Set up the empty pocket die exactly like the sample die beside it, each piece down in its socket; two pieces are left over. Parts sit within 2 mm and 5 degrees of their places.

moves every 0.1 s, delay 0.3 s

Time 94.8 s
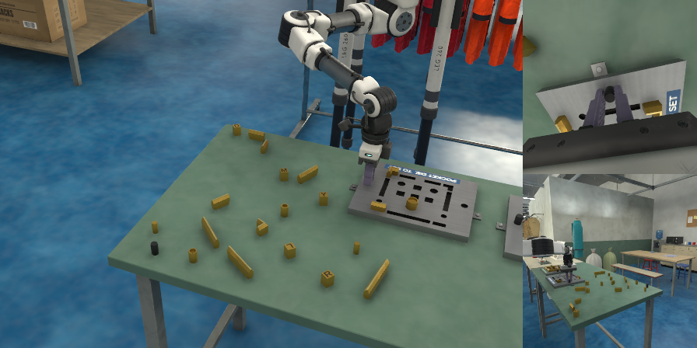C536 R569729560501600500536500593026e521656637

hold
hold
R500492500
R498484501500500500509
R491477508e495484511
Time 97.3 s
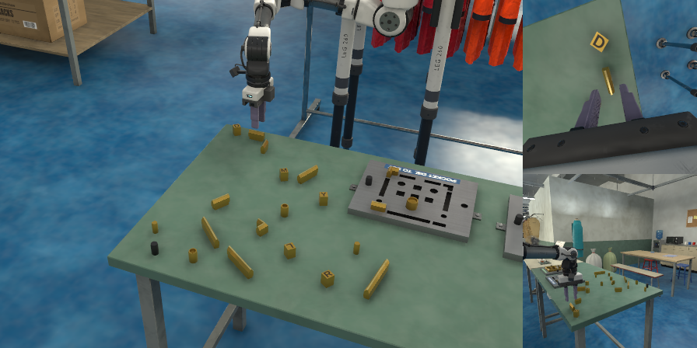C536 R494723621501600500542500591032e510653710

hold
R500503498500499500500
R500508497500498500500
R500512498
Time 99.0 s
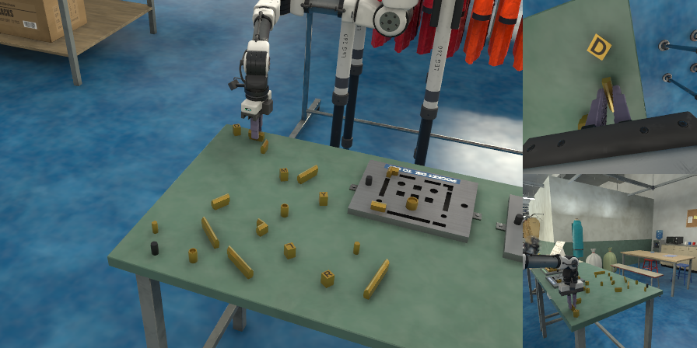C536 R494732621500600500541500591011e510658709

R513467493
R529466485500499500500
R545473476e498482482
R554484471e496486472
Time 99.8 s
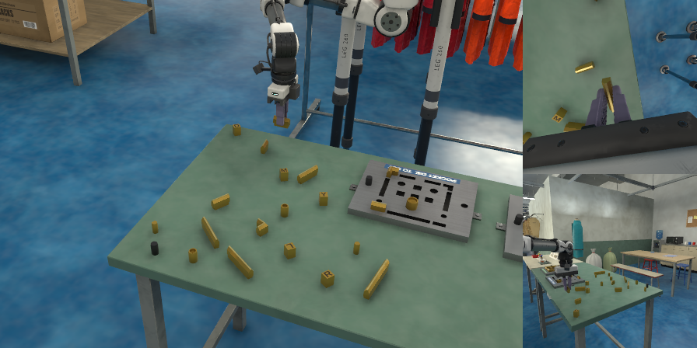C536 R518715608500600500540500592011e509646698

R559500469e502497448
R559500469500499500500e505498446
R559499468e509499443
R559500468e514500441
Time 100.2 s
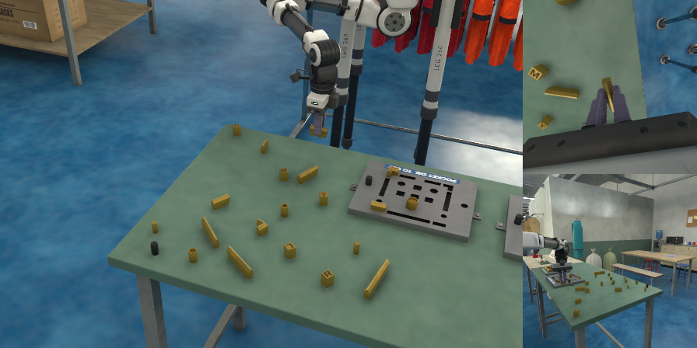C536 R544715595500600500539500592011e508645678

R559500468e518499442
R559500469499499500500e523499443
R558501469e527502444
R553506472500499499500e528505450
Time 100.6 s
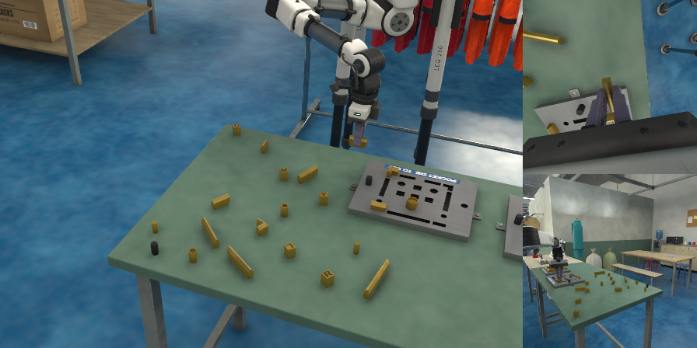C536 R570715582500600500538500592011e514645653

R545512476500499499500e526509458
R529520484e517512473
R514524492e509513485
R504520498e502511495
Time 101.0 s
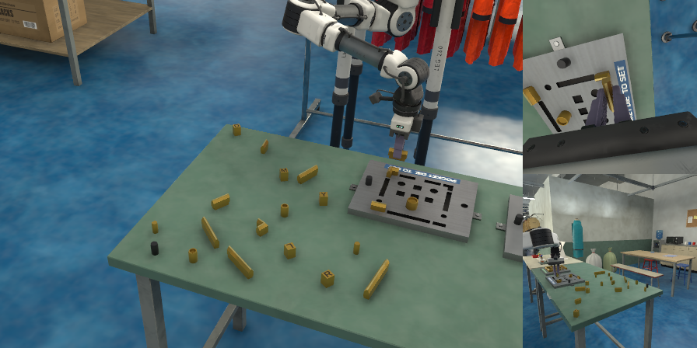C536 R593718570500600501537499593011e526647631

R500512500e501506498
R500506500
hold
hold
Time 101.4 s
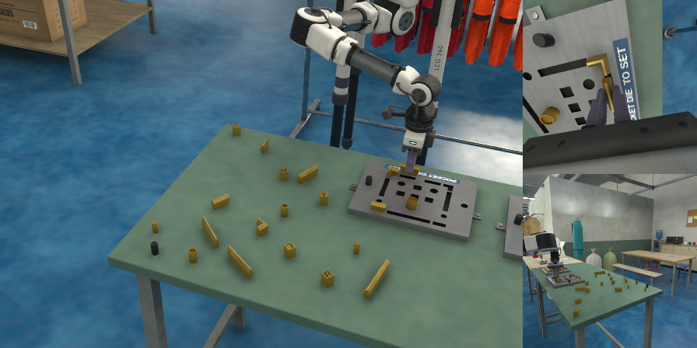C536 R596726568500600500537500593011e529651627

hold
R499500501
R498501501
R498502501
R499503501
R500504501
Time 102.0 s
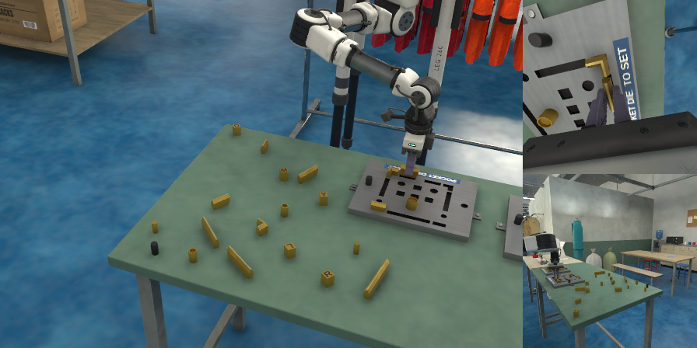C536 R596727568500600500537500593011e528651627

R500505500
R500505500
R500504500
R500503500
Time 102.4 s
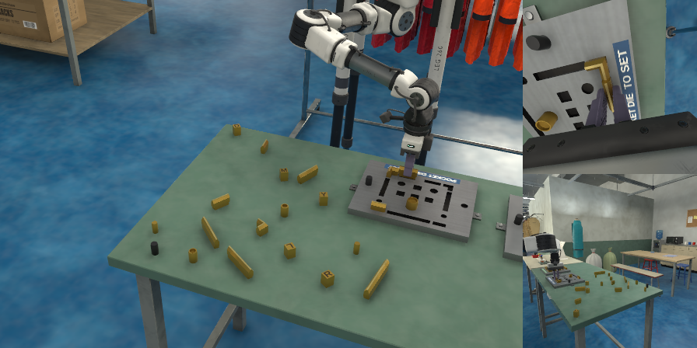C536 R596728568500600500537500593011e528652627

hold
hold
R500501500500500500510
R500501500500500500507
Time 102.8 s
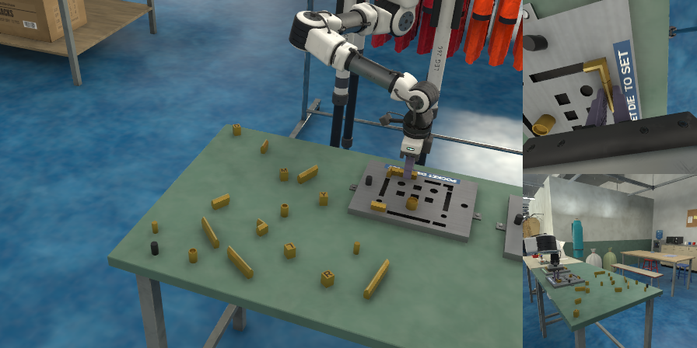C536 R596730568500600500537500593011e528653627

hold
hold
hold
hold
R500491500
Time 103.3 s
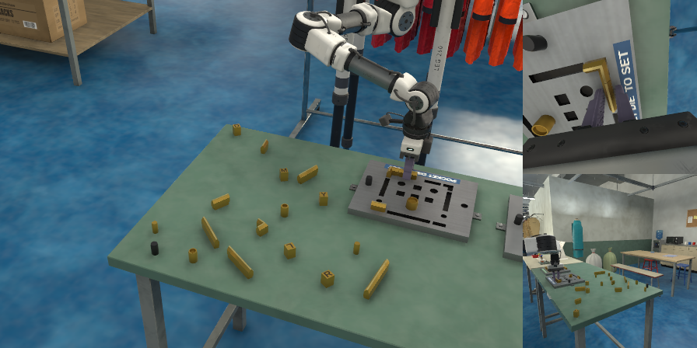C536 R596730568500600500537500593018e528653627

R498482501500500500522
R489476506500502500500e493484512
R477474512500505501500
R461479521500509500500
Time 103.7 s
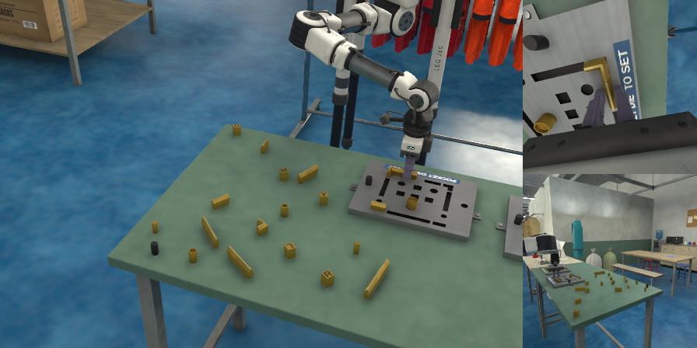C536 R596726569500600500537500593018e528652628

R447487528500512500500e471489552
R440495532500513500500e472493558
R439498533501513500500e476495560
R440500532501513500500e480499560
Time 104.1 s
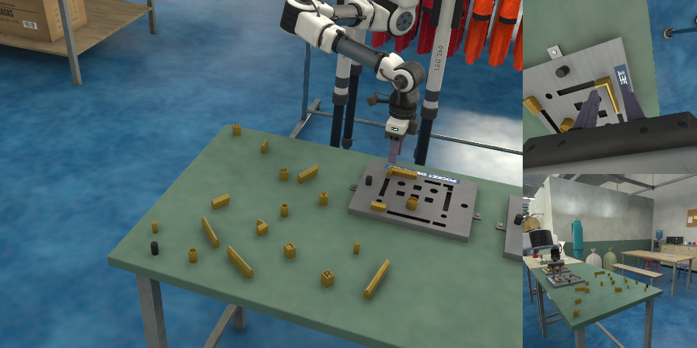C536 R580718576500600499548500588040e519645643

R440500532501513500500e486498558
R439500532500513500500e491498557
R439500532500513500500e495499555
R440500532500513500500e498501553
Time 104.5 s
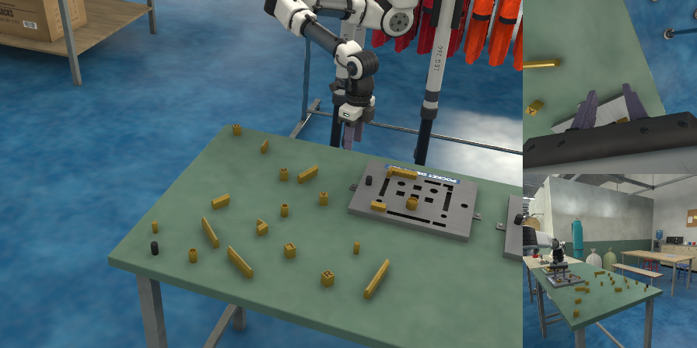C536 R554717590500600500564500577040e510644669

R440501532501513500500e501501547
R439500532501513501500e504499542
R439500532500513501500e505502538
R440500532500513501500e506501535
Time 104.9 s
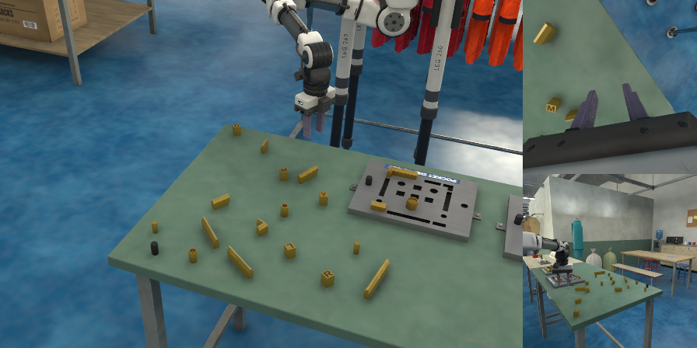C536 R527717603501600500577500563040e508644692

R440501532500513500500e506501528
R443502530501512500500
R447504528501511500500
R456509523500509501500
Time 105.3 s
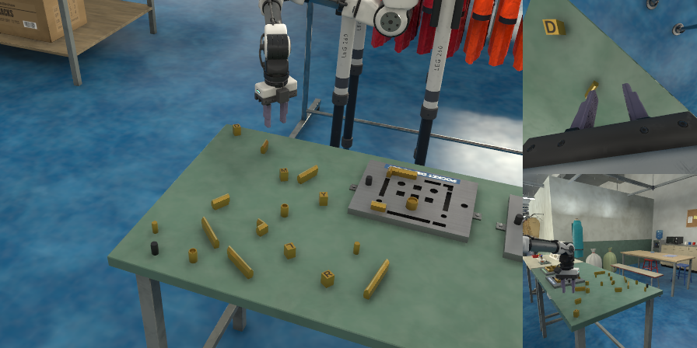C536 R501717617500600500588500547040e511645707

R467513517500507501500e501507507
R480514510500505501500e500504502
R490513504
R497508501
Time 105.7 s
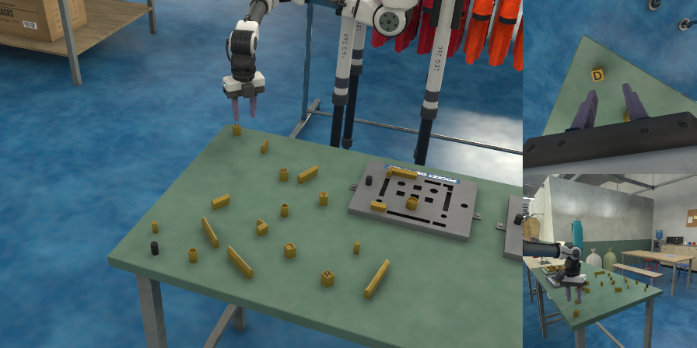C536 R482721627501600500594499535040e511649712

R499503500
hold
hold
R500507500
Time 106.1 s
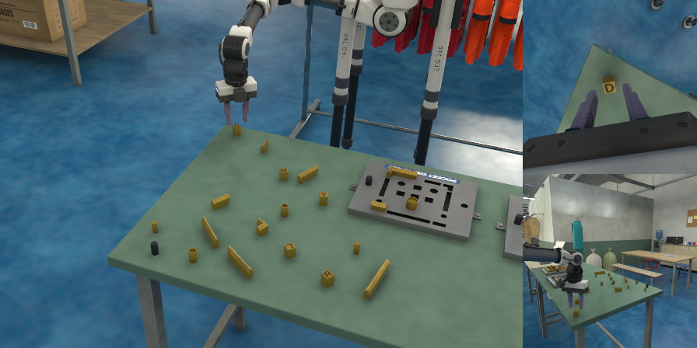C536 R479724628500600500595500533040e511650712

R500514501
R500517501
R500515500500500500460
R500510500
R500504500
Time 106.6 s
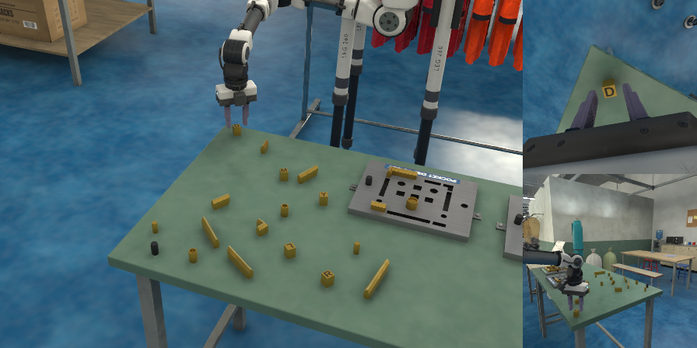C536 R479729628500600500594500533040e511653712

hold
R500500500
hold
hold
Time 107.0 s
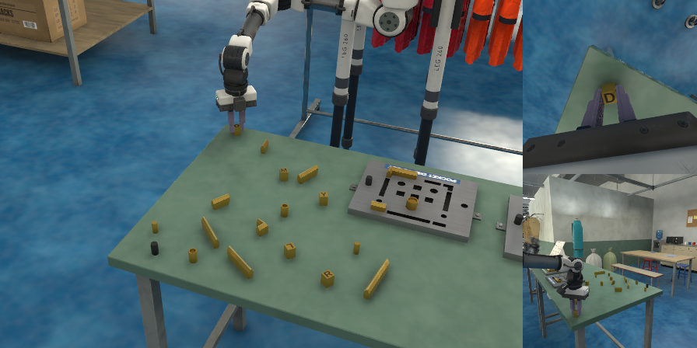C536 R479732628500600500595500533020e511655712

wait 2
R500494500
R501485500500499500500
R504474497500497500500e502484500
R511468492500494500500e502480498
R525468482500486500500e500482491
R540473473500478500500e498487485
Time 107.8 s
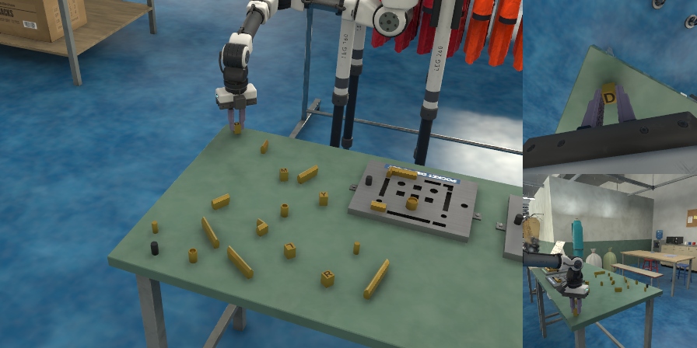C536 R479728628500600500594500534019e511652712

R549483467500473500500e496492479
R552493464500471499500e494497473
R553498463500470499500e494498469
R553499463500470500500e494500465
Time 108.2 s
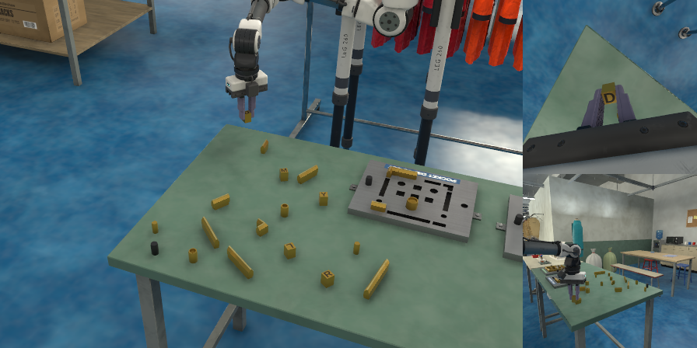C536 R492715619499600500583501555019e511645707

R553500464500471500500e495502462
R553500464500471499500e496503459
R553500463500470499500e498503456
R552499463499470500500e501503453
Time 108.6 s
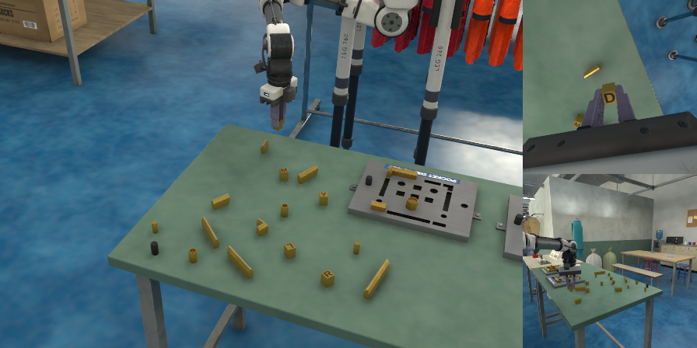C536 R515714604499600500551500586019e508645692

R553500463499470500500e504504451
R553500463500470500500e508503447
R553500463500471500500e512502446
R553499463500471500500e515504447
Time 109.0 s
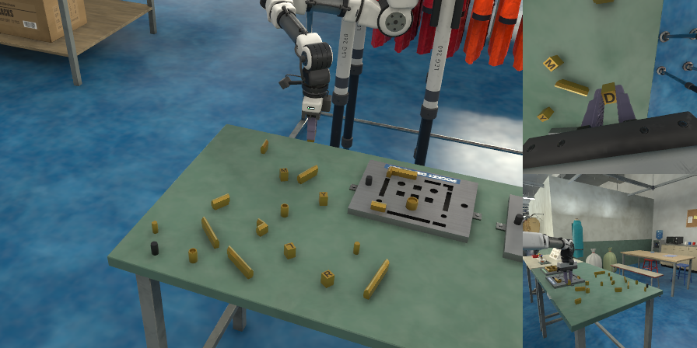C536 R538714589500600500510500600019e509647672

R552499463499470499500e520506446
R552499463499470499500e524505447
R553500463499471500500e528505448
R553500463499471500500e531507450
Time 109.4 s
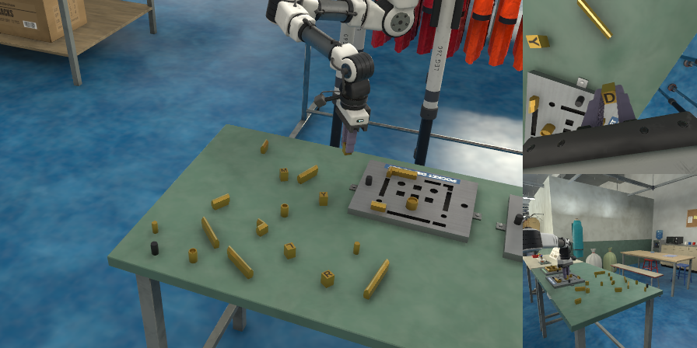C536 R561714573500600500466499594019e516648648

R553501463499470500500e535507452
R552502464499471500500e538505456
R547507467500474500500e538508461
R539512472500478500500e534512468
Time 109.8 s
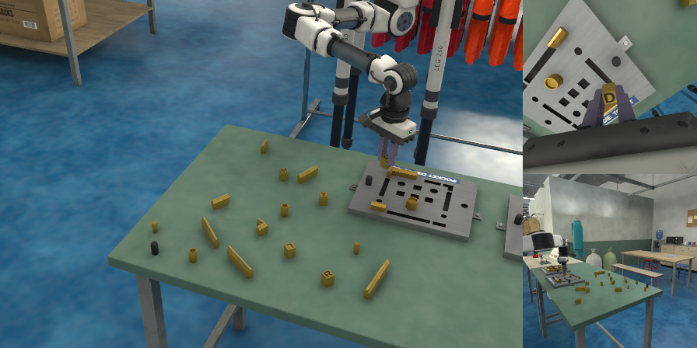C536 R584714558500600500429500570019e529651626

R525519482499485500500e522514480
R511524491499493500500e510514491
R502520497e502510498
R500512499e500505500
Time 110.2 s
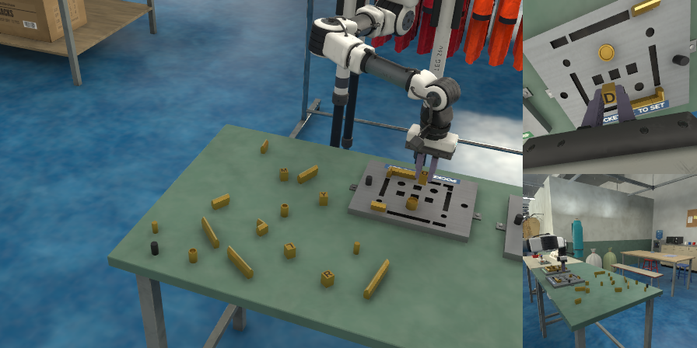C536 R603718545500600500408500540019e544655612

R500506500
hold
hold
hold
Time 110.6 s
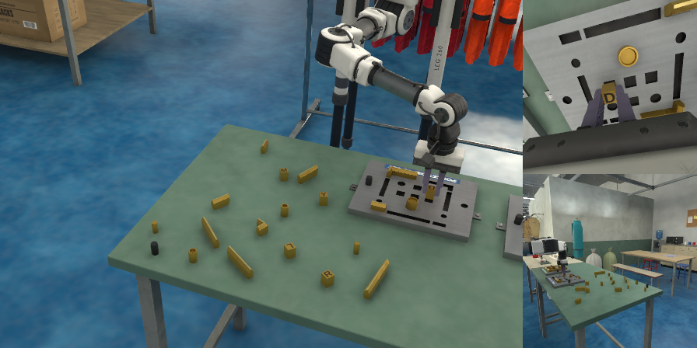C536 R605726544500600500407500537019e545658612

hold
R499501501
R499502501
R500504500
R500504500
R500505500
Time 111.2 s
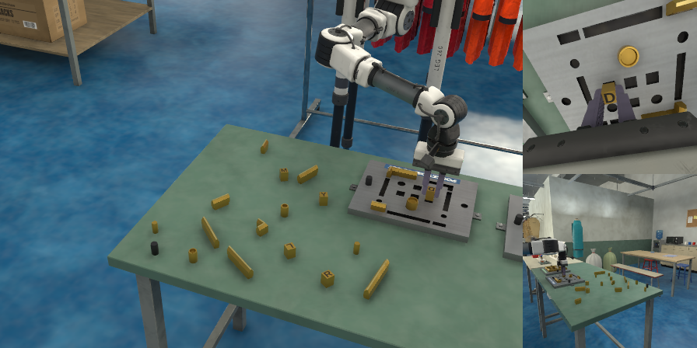C536 R605726544500600500407500537019e544659612

R500504500
R500505500
hold
R500501500
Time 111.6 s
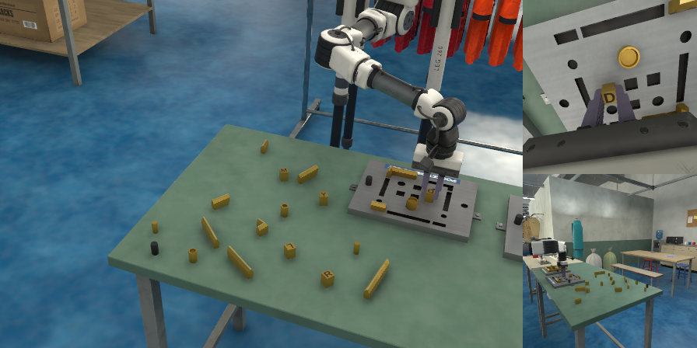C536 R605728544500600500407500537019e544660612

hold
hold
R500501500500500500510
R500501500500500500507
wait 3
R500500500
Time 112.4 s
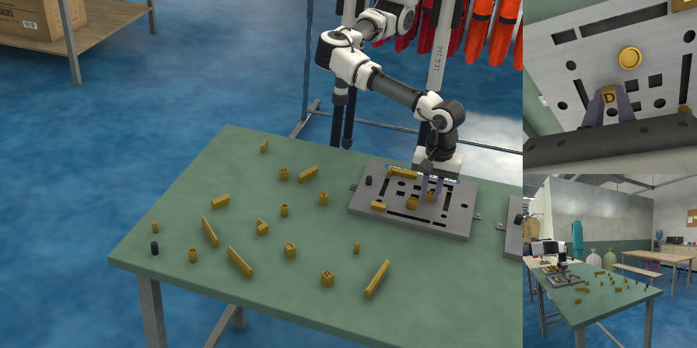C536 R605729544500600499407500537019e544660612

hold
hold
R500495500
R500488500500500500506
R500480500
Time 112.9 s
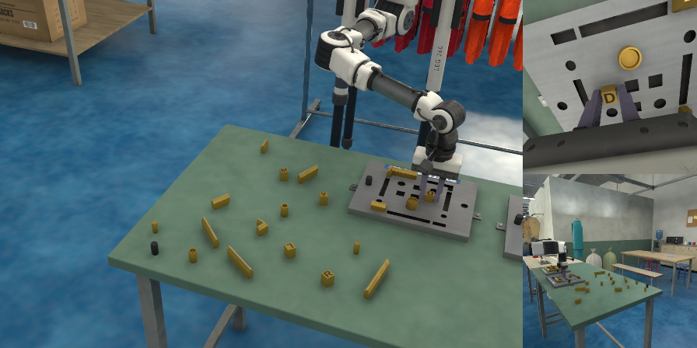C536 R605730544500600500407500537026e544660612

R500475500e499485502
R500476500e500486501
R500479500e500489501
R500485500e500493501
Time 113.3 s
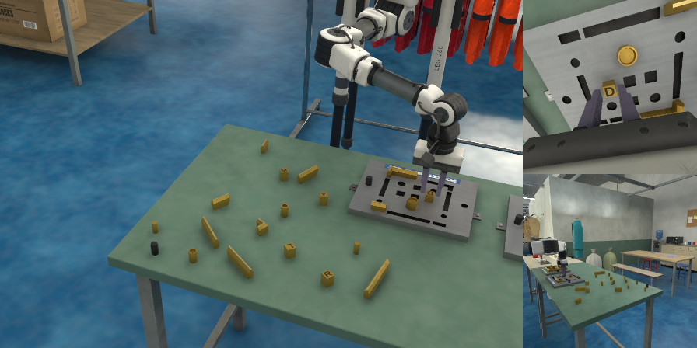C536 R605722544500600499407500537032e544657612

R500491500e500495501
R500496500e500496501
hold
hold
